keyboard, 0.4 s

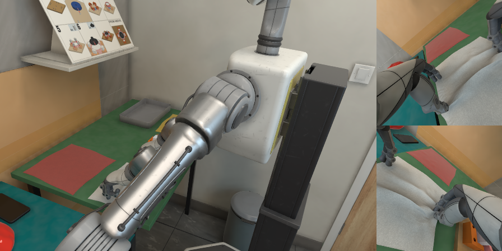R -99 679 891, 4 100 -2, -94 5 35, 0, tips 18 49 133, 27 61 135, 10 59 136, -11 47 60. L -171 667 702, 0 100 1, 94 1 -35, 67, tips 12 -9 134, 26 -93 136, 7 -93 135, -10 -43 71. Base. Camera 696, 5 46 89, 100 -10 0

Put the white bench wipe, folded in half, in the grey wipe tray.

L> d3 f2 s1 z7
